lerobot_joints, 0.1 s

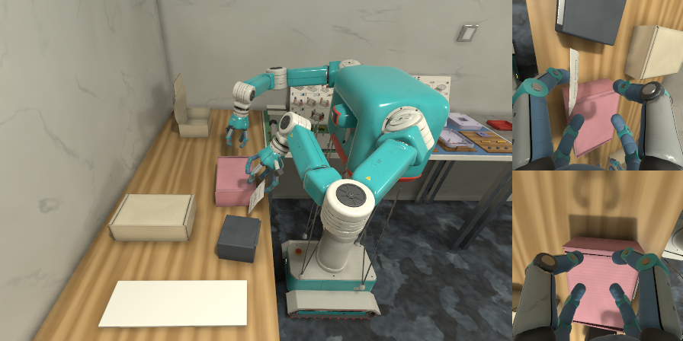R joints 79 28 -65 81 73 -90 -75, 527 -64 148, 16 1 -99, -78 62 -12, 50, tips 0 -32 124, 32 0 123, 0 31 123, -32 0 123. L joints 58 60 -50 132 56 -94 -53, 442 228 181, 49 1 -87, 54 78 31, 54, tips 0 33 123, 50 0 123, 0 -34 123, -34 0 123. Torso joints 449. Base. Camera 454 892 692, -1 -81 -59, -100 0 3
{"right_j1.pos": 79.5, "right_j2.pos": 27.6, "right_j3.pos": -64.9, "right_j4.pos": 80.9, "right_j5.pos": 72.7, "right_j6.pos": -90.1, "right_j7.pos": -75.3, "right_grip.pos": 39, "right_thumb_x.pos": 0.0, "right_thumb_y.pos": -31.6, "right_thumb_z.pos": 123.6, "right_index_x.pos": 31.9, "right_index_y.pos": 0.0, "right_index_z.pos": 123.1, "right_middle_x.pos": 0.0, "right_middle_y.pos": 31.4, "right_middle_z.pos": 123.4, "right_ring_x.pos": -31.5, "right_ring_y.pos": 0.0, "right_ring_z.pos": 123.4, "left_j1.pos": 57.6, "left_j2.pos": 60.1, "left_j3.pos": -49.8, "left_j4.pos": 131.7, "left_j5.pos": 55.7, "left_j6.pos": -94.4, "left_j7.pos": -52.6, "left_grip.pos": 43, "left_thumb_x.pos": 0.0, "left_thumb_y.pos": 33.3, "left_thumb_z.pos": 123.2, "left_index_x.pos": 49.6, "left_index_y.pos": 0.0, "left_index_z.pos": 123.2, "left_middle_x.pos": 0.0, "left_middle_y.pos": -34.4, "left_middle_z.pos": 123.1, "left_ring_x.pos": -34.3, "left_ring_y.pos": 0.0, "left_ring_z.pos": 123.1, "t1.pos": 449.3, "forward.pos": 0.0, "left.pos": 0.0, "turn_left.pos": 0.0}

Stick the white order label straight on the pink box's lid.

{"right_j1.pos": 79.2, "right_j2.pos": 28.4, "right_j3.pos": -64.8, "right_j4.pos": 81.5, "right_j5.pos": 72.7, "right_j6.pos": -90.1, "right_j7.pos": -75.6, "right_grip.pos": 39, "right_thumb_x.pos": 0.0, "right_thumb_y.pos": -30.8, "right_thumb_z.pos": 123.3, "right_index_x.pos": 31.6, "right_index_y.pos": 0.0, "right_index_z.pos": 123.0, "right_middle_x.pos": 0.0, "right_middle_y.pos": 32.0, "right_middle_z.pos": 123.1, "right_ring_x.pos": -31.8, "right_ring_y.pos": 0.0, "right_ring_z.pos": 123.8, "left_j1.pos": 58.3, "left_j2.pos": 59.1, "left_j3.pos": -51.5, "left_j4.pos": 133.4, "left_j5.pos": 52.0, "left_j6.pos": -96.6, "left_j7.pos": -50.7, "left_grip.pos": 36, "left_thumb_x.pos": 0.0, "left_thumb_y.pos": 28.2, "left_thumb_z.pos": 123.2, "left_index_x.pos": 49.9, "left_index_y.pos": 0.0, "left_index_z.pos": 123.2, "left_middle_x.pos": 0.0, "left_middle_y.pos": -29.4, "left_middle_z.pos": 123.1, "left_ring_x.pos": -29.3, "left_ring_y.pos": 0.0, "left_ring_z.pos": 123.1, "t1.pos": 449.3, "forward.pos": -0.1, "left.pos": 0.0, "turn_left.pos": 0.0}
